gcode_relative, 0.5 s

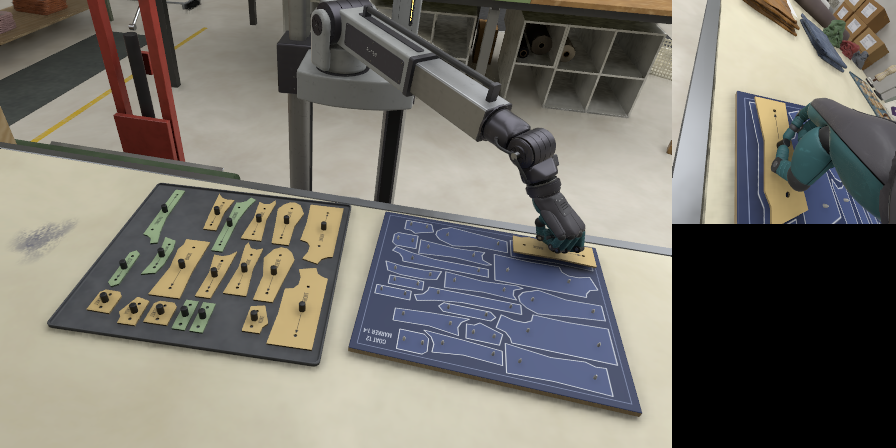R 640 532 31, -2 -1 -100, 67 74 -2, 0, tips 18 36 104, 19 59 104, 7 32 73, -8 29 66, -17 31 58. Base. Camera 1451 154 685, -78 -8 -62, -14 99 4

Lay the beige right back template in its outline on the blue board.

G91 G1 X-2.3 Y0.4 Z-9.9 A0.2 B0.6 C0.7 S0.0
